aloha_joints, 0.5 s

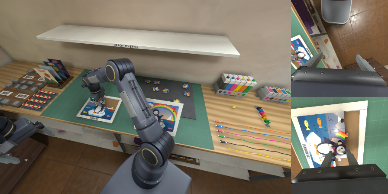R joints 2 48 -4 71 -19 60 159, 585 -268 41, 0 0 -100, 43 -90 0, 45. L joints -25 23 3 89 -19 79 33, 437 88 240, 0 0 -100, 0 100 0, 110. Torso joints 483. Base. Head -53 49. Camera 21 -63 674, 39 -53 -75, -80 -60 0
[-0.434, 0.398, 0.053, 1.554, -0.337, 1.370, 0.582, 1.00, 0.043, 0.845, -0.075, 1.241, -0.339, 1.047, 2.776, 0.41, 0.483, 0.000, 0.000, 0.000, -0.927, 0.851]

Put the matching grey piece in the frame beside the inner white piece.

[-0.434, 0.398, 0.053, 1.554, -0.336, 1.371, 0.582, 1.00, 0.042, 0.849, -0.076, 1.235, -0.337, 1.049, 2.775, 0.32, 0.483, 0.000, 0.000, 0.001, -0.927, 0.851]
